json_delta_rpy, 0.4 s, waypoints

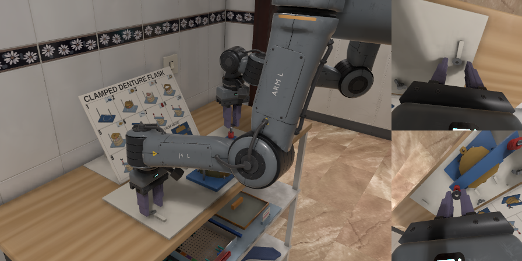R 376 -79 161, 0 0 -100, 49 87 0, 21. L 399 277 35, 0 0 -100, 0 100 0, 42. Base. Camera -168 791 633, 56 -70 -44, -78 -62 -1

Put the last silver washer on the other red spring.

{"right": {"position": {"x": -0.1, "y": -0.3, "z": -4.9}, "grip": 0.00}, "left": {"position": {"x": 1.6, "y": 0.1, "z": -10.5}, "rotation": {"roll": -0.1, "pitch": 0.0, "yaw": -0.1}}, "base": {"forward": -0.1, "left": 0.1, "turn_left": 0.0}}
